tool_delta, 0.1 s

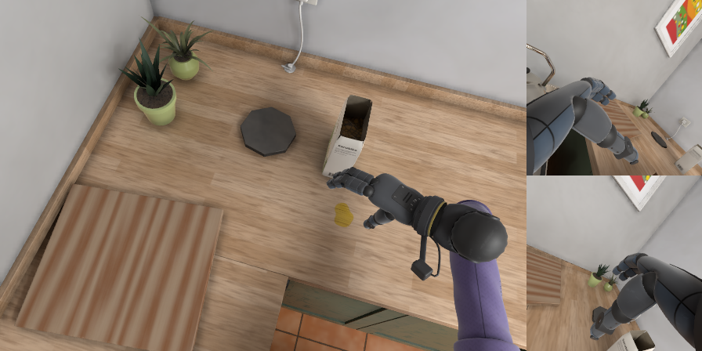R 190 634 253, -41 87 25, -63 -48 61, 83, tips 17 -11 104, 26 92 107, 7 92 107. L -83 753 -278, 32 18 93, 93 12 -35, 83, tips 17 11 104, 26 -92 107, 7 -92 107. Camera 1015, 4 90 43, 100 -5 0

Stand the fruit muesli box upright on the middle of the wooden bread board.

R482504504502486488500 L500500500
